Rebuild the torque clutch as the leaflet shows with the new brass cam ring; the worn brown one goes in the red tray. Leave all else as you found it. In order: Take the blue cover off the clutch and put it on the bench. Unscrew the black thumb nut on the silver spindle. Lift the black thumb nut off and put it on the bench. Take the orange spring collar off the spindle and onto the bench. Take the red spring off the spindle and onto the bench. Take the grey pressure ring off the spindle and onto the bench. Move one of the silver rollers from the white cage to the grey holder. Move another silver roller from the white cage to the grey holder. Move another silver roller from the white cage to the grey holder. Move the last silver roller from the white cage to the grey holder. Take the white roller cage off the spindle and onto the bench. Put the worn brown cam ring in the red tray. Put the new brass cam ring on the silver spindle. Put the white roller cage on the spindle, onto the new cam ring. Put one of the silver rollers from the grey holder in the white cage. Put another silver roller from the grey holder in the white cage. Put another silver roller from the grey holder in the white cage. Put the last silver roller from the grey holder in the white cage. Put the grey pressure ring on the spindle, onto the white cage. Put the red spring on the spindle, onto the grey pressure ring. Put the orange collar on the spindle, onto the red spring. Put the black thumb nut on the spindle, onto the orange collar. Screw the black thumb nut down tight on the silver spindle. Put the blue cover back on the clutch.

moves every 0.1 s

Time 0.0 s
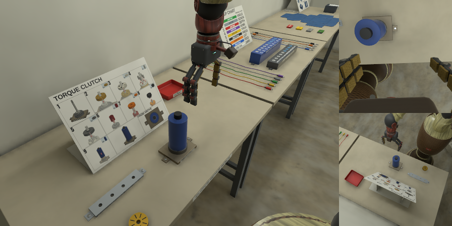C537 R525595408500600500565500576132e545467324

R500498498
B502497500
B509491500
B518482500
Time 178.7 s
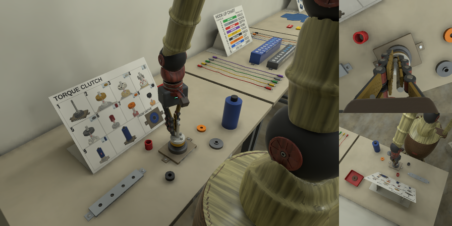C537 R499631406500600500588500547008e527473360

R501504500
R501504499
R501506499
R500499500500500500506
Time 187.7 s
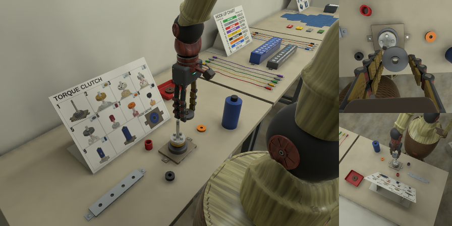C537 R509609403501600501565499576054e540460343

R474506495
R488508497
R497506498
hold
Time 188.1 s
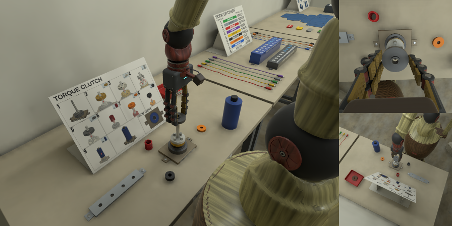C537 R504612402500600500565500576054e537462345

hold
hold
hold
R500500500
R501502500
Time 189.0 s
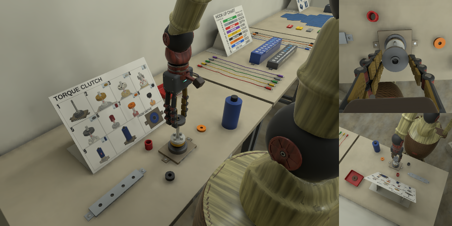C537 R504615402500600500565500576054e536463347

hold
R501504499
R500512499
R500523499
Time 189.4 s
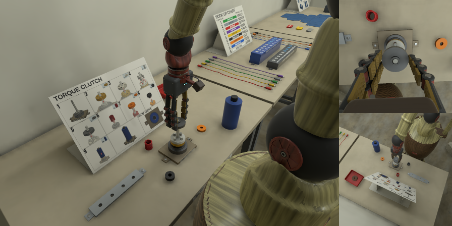C537 R503619402500600500565500576054e535464349

R501530500
R501529500
R501521499500500501507
R501512499
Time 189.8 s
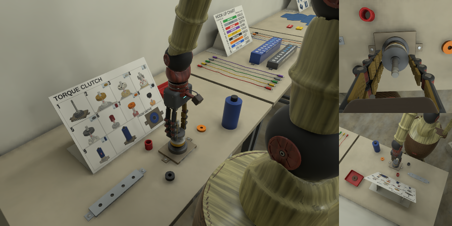C537 R504630402500600499565501576054e530470357

R501506499500500500515
R500502499501500500510
R500499499
R501499499500500500500
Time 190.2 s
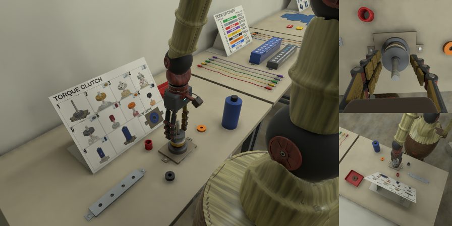C537 R503632402500600500565500576064e530471358

hold
hold
hold
hold
R500492499
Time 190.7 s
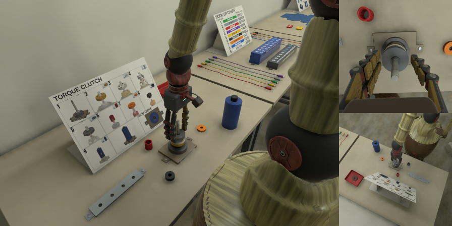C537 R504632402500600500565500576064e530471358

R500486499
R498479499
R495475499
R485479501
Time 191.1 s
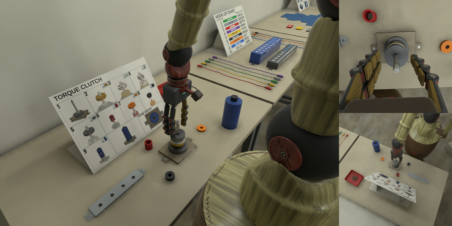C537 R502624402500600500565500576064e532467353

R476488502
R465499504
R460507504500500500485
R459515503
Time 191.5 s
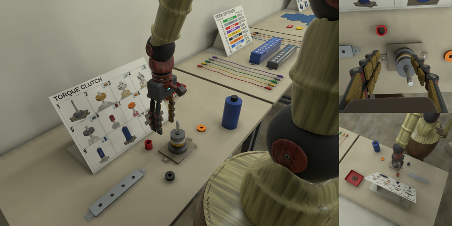C537 R489623404501600500565499576064e525469355

R462520502
R471524501
R481525501
R491521501
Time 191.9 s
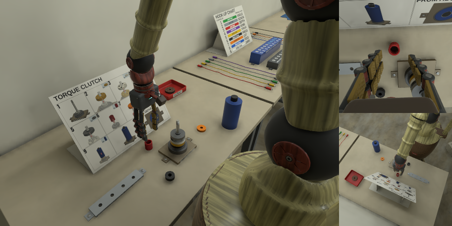C537 R476633405501600500565499576051e514477361

R498515500
hold
R502501499
R501499500
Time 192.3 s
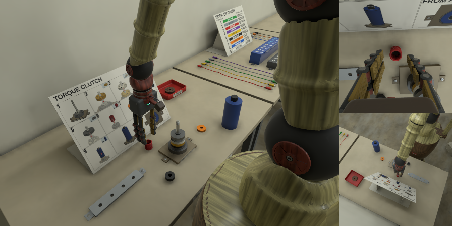C537 R475637405500600500565500576049e512480363

hold
hold
hold
R501502499
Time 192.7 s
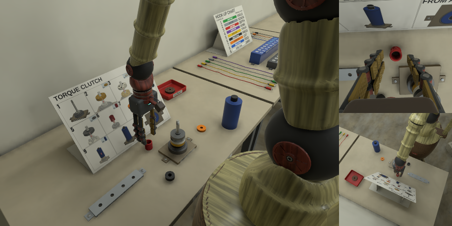C537 R475637405500600500565500576049e512480363

R501506500
R501513500
R501518500
R502517499
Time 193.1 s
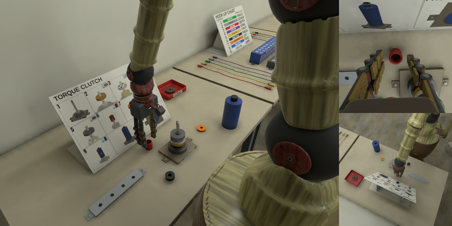C537 R475643405500600500565500576049e510483365

R501512500500500500487
R501507500
R501505499
R501502499
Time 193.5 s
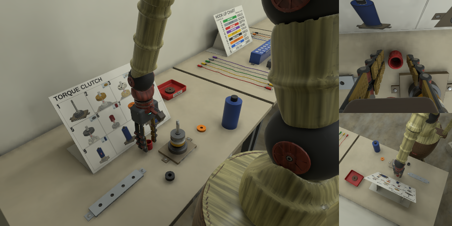C537 R475647405500600500565500576045e508486368

hold
hold
R501499500500500501485
hold
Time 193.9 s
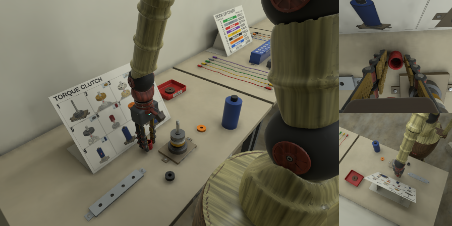C537 R475648405500600500565500576033e508487368

hold
hold
hold
hold
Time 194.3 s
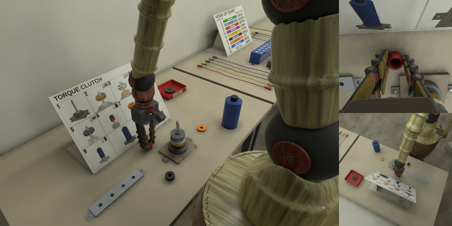C537 R475648405500600500565500576029e508487368

hold
hold
R502492499
R503484499
R509471499
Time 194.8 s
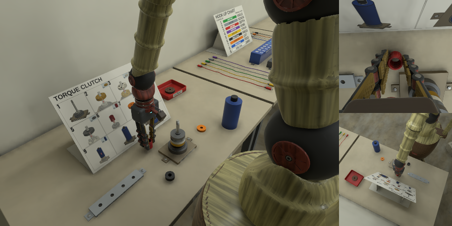C537 R475645405499600500565500576029e510485366

R515461498
R520454498
R523451498
R525451498
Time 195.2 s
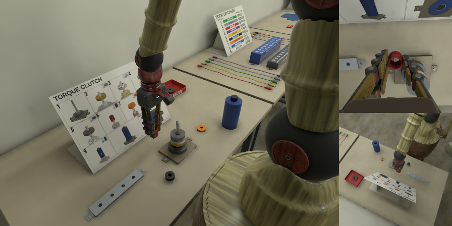C537 R483628404499600500565500576029e521472357

R525451498
R526451498
R527453498
R528459497
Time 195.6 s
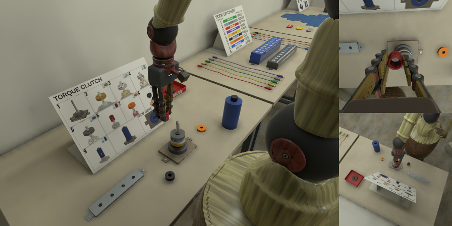C537 R493608403499600500565501576029e534462345

R526468497
R521485498
R516503499
R510523499
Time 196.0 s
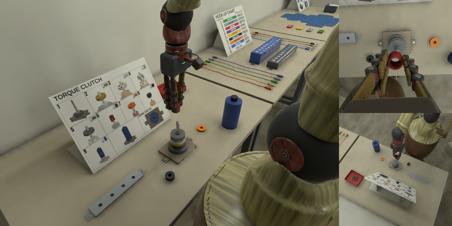C537 R502601403499600500565501576029e540459339

R505537500
R503543499
R502541499
R501530499
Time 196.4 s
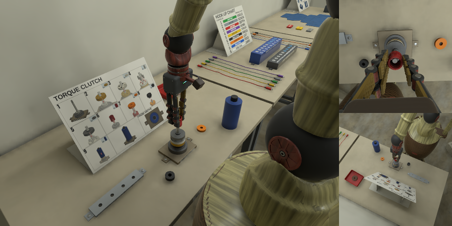C537 R504619403500600499565501576029e534465350

R501518499
R501507499
hold
hold
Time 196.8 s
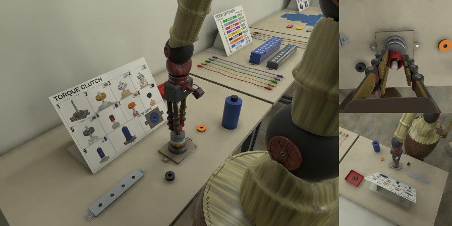C537 R504624403500600500565500576029e533467353

R500499499
R500500499
R500502500
R500503500
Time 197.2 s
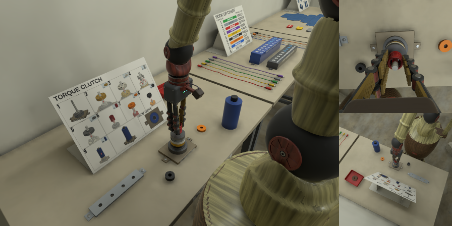C537 R503625403500600500565500576029e532468353

R501504499
R501503499500500500507
hold
R501498499
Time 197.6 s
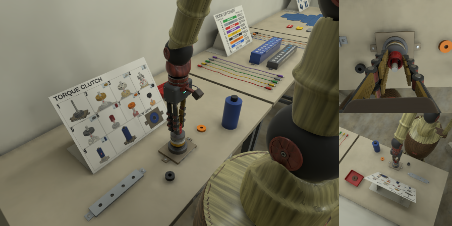C537 R503625403500600500565500576029e532468354

hold
hold
R501499499
hold
hold
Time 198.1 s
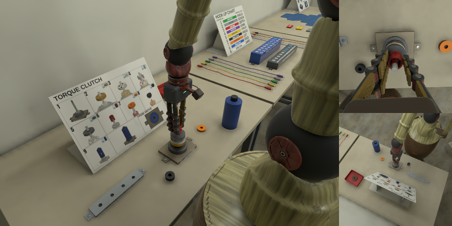C537 R503625403500600500565500576029e532468354

R501500499500500500490
R501502499
R501504499
hold
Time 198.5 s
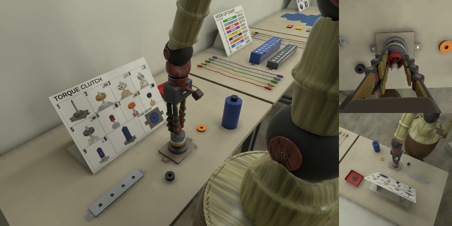C537 R503626403500600500565501576030e532468354

hold
R501502499
hold
hold
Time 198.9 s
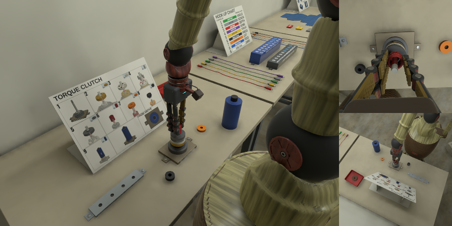C537 R503626403500600500565501576029e532468355

R501500498
R501498498
hold
R501497499
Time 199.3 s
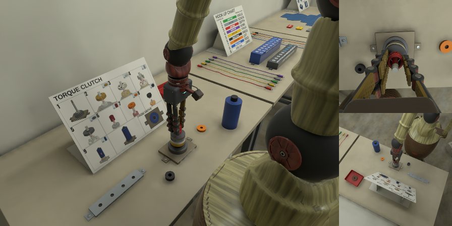C537 R503626403500600500565500576029e532468354

hold
hold
hold
R501500500
R501502500
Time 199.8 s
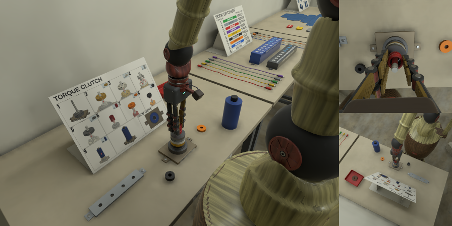C537 R503626403500600500565500576029e532468354

hold
R500500499
hold
hold
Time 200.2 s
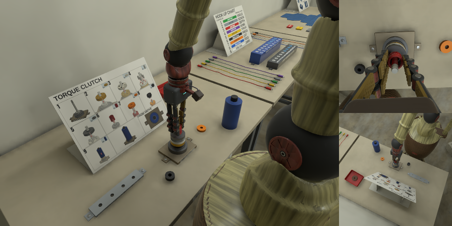C537 R503626403500600500565500576029e532469355

hold
R501499499500500500514
R501499499500500500510
hold
hold
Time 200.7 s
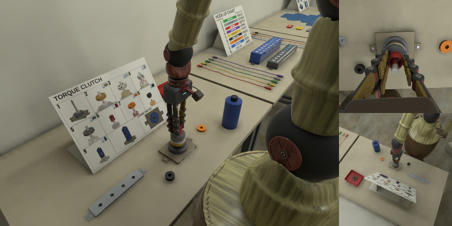C537 R503626403500600500565500576031e532469355

hold
hold
hold
hold
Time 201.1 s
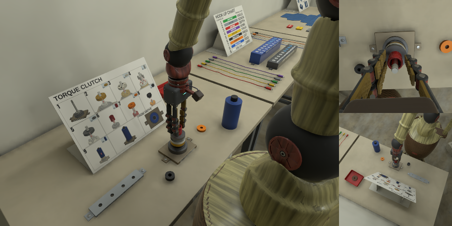C537 R503626403500600500565500576039e532469355

R500492499
R500483499
R501470499
R502461500
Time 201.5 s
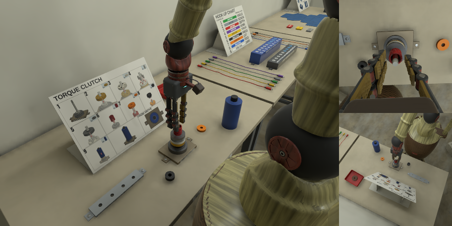C537 R503618403500600500565500576039e534465350

R503460503
R506468506
R513484515
R521500523500500500519
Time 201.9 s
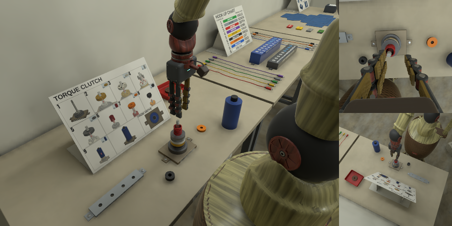C537 R507608407499600500565500576039e539461344

R527516529
R530525531
R530532531
R529535530
